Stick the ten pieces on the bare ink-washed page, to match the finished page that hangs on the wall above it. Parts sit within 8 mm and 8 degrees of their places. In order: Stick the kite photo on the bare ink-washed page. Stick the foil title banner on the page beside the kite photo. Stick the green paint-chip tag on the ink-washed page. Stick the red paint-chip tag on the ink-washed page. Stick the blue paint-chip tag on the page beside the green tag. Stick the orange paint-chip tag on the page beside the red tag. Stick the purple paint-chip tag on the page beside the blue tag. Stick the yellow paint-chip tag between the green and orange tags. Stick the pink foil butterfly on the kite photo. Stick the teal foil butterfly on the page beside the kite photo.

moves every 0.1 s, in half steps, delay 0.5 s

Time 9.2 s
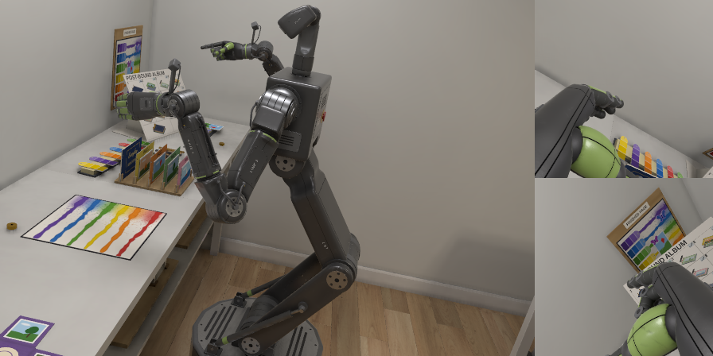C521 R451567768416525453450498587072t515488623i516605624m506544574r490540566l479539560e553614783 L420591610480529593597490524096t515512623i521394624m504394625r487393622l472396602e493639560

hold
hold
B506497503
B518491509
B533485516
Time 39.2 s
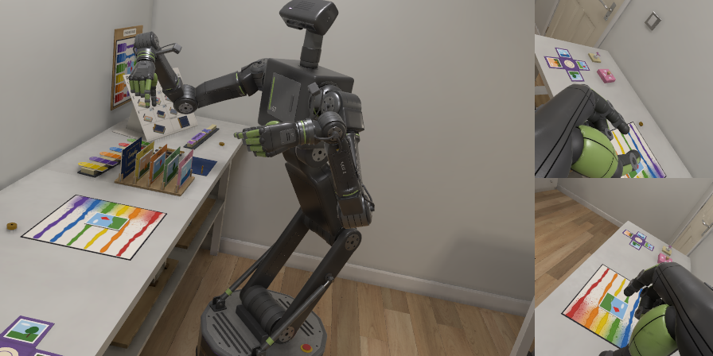C521 R418600657520596480490482402050t515502624i515591625m506544574r490540566l479539560e442612732 L489589562422529556555490583012t515472624i515435625m506456574r490460566l479461560e577637575

B485486414
B485486415
B484486414
B485486415
B485486417
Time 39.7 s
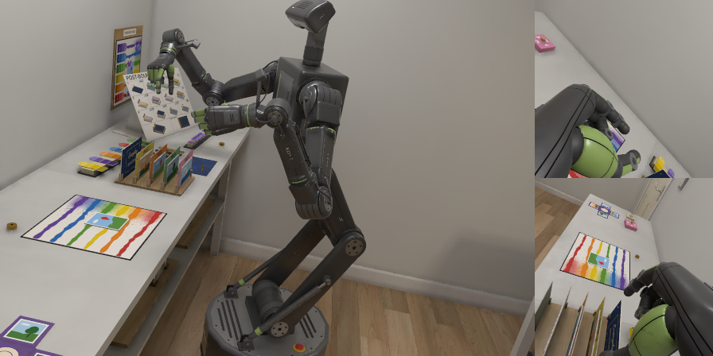C521 R422600704514596475463481409050t515502624i515591625m506544574r490540566l479539560e462612765 L463589592441529575577490564012t515472624i515435625m506456574r490460566l479461560e554637579

B486486420
B486487424
B487488427
B488489430
B488489433
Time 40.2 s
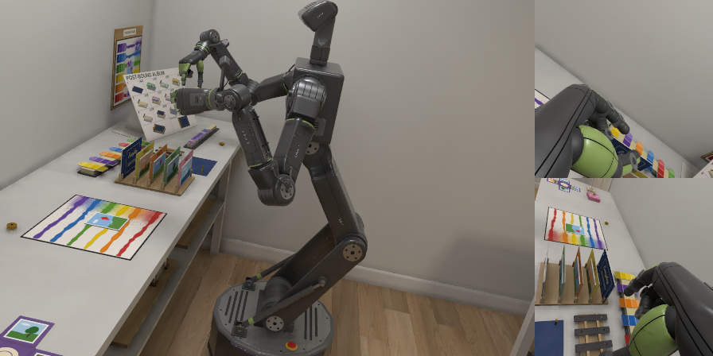C521 R441600751505596472436481425050t515502624i515591625m506544574r490540566l479539560e499612797 L445589633468529590593490536012t515472624i515435625m506456574r490460566l479461560e527637592

B489490438
B490490443
B491491447
B492492452
B493493458
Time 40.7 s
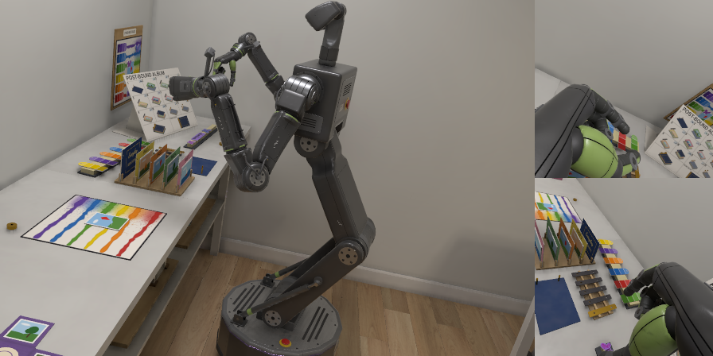C521 R472600789497596471417481448050t515502624i515591625m506544574r490540566l479539560e545612817 L441589675496529596599490507012t515472624i515435625m506456574r490460566l479461560e505637614

B494494464
B494495470
B495496476
B497496481
B498497487
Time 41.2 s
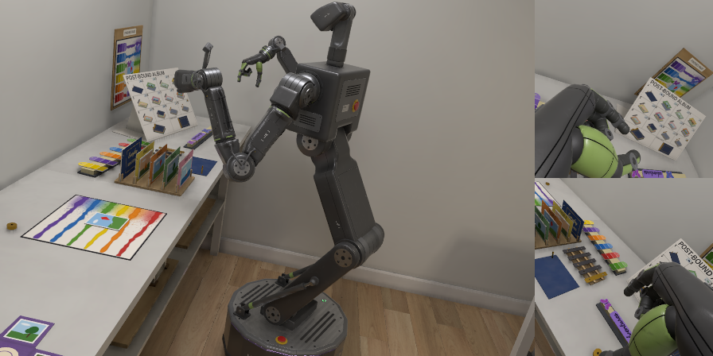C521 R497600808491596473408481464050t515502624i515591625m506544574r490540566l479539560e574612820 L444589702514529594599490488012t515472624i515435625m506456574r490460566l479461560e496637629

hold
hold
hold
hold
hold
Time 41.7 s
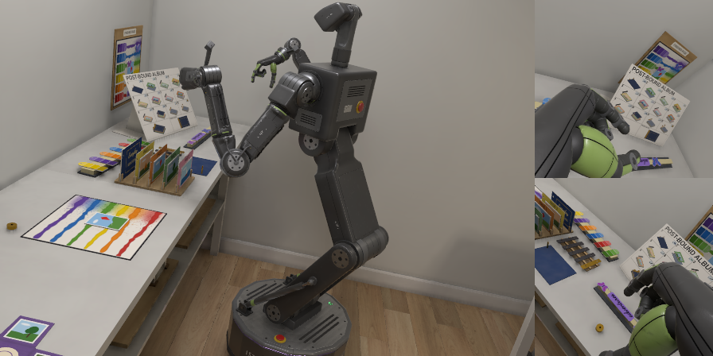C521 R510600814489596474406481472050t515502624i515591625m506544574r490540566l479539560e587612820 L448589713522529593597490480012t515472624i515435625m506456574r490460566l479461560e493637637

hold
hold
L499500502
L488510507499498497500
L472524517499494494500e501512523
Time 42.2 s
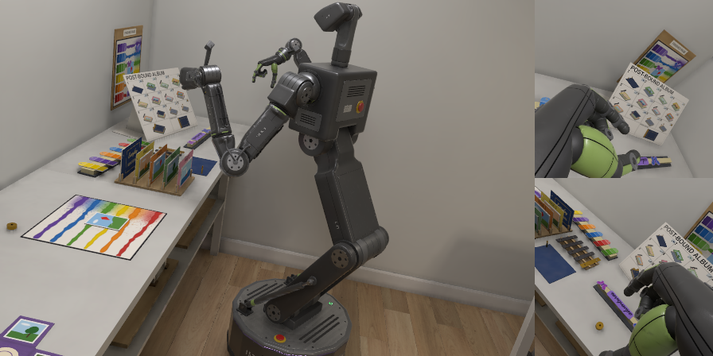C521 R509600814489596474406482472050t515502624i515591625m506544574r490540566l479539560e587612820 L448589713522529593597490480012t515472624i515435625m506456574r490460566l479461560e493637637

L457542531498490492500e502520540
L447562549498490489500e503524553
L444582568493490488500e503526563
L448600588486490488500e504524575
L460614608481492489500e507522587
L480618629477496494500e509518593
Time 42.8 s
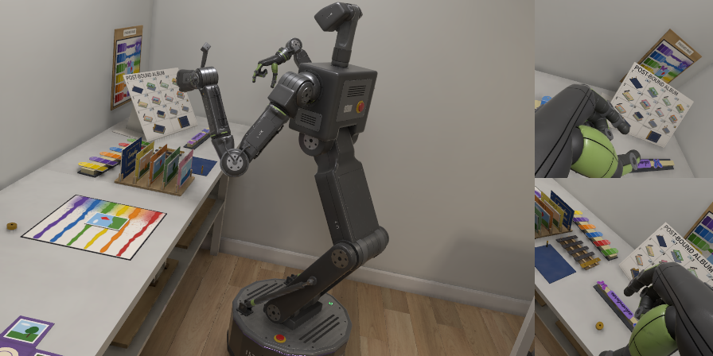C521 R510600814489596474406482472050t515502624i515591625m506544574r490540566l479539560e587612820 L442594717520529594598486483012t515472624i515435625m506456574r490460566l479461560e493639641

L503616642470500501500e510514599
L525608652466506508500e511506602
L543592650465510515500e511500597
L556576642467514521500e515494592
L560556625469516525500
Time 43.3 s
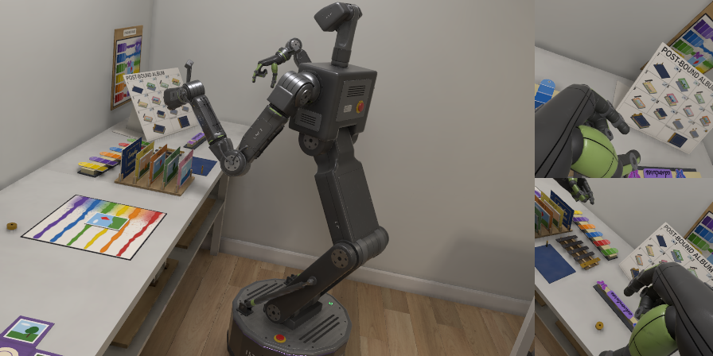C521 R509600814489596474406482472050t515502624i515591625m506544574r490540566l479539560e587612820 L430622743518539590597476491012t515472624i515435625m506456574r490460566l479461560e495645661

L560538608473516525500
L552524584479514524500
L542512560485510519500
L527504535491506513500
L513500513
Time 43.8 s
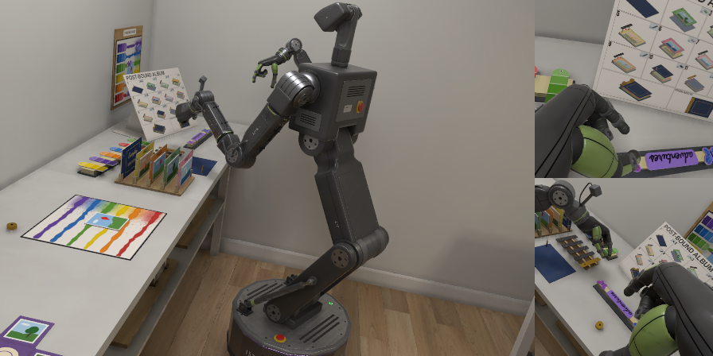C521 R510600815489596474406481472050t515502624i515591625m506544574r490540566l479539560e587612821 L442646780518567572598487487012t515472624i515435625m506456574r490460566l479461560e498645686

L503500499499502502500
hold
hold
hold
hold
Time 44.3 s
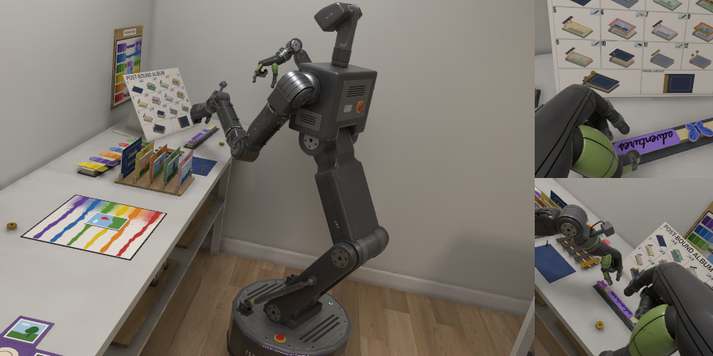C521 R510600815489596473406481472050t515502624i515591625m506544574r490540566l479539560e587612820 L451650795513578561598500479012t515472624i515435625m506456574r490460566l479461560e501643695

hold
L498498496
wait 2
L499496497
hold
L497504501
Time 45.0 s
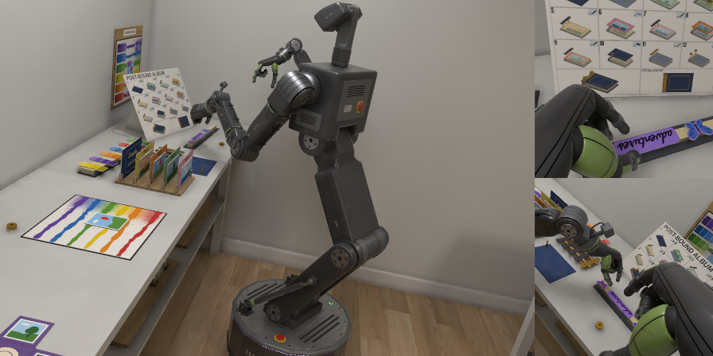C521 R510600815489596473406481472050t515502624i515591625m506544574r490540566l479539560e587612820 L451651795513578561598500479012t515472624i515435625m506456574r490460566l479461560e500643695

L489526517e480488501
L480548530501500498500e462480499
L479558524e460480495
L485552514e468484493
L494528506e483490496
Le496496499
hold
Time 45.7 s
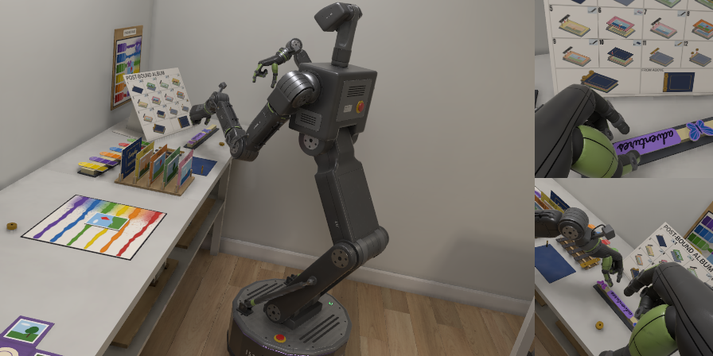C521 R510600815489596474406481472050t515502624i515591625m506544574r490540566l479539560e587612820 L449654797513578561598500479012t515472624i515435625m506456574r490460566l479461560e496640695

L502498497
L502500501
L503508514
L504516527
L505518532
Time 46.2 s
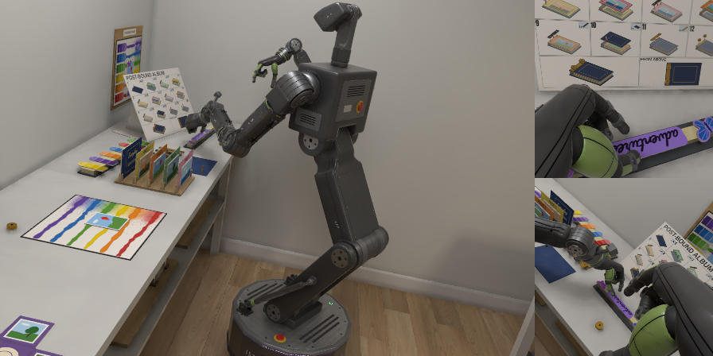C521 R510600815489596473406481472050t515502624i515591625m506544574r490540566l479539560e587612820 L447663800514578561598500478012t515472624i515435625m506456574r490460566l479461560e492639694

L503518528
L500520517
L498518506502498501500
L496516499
L496512499
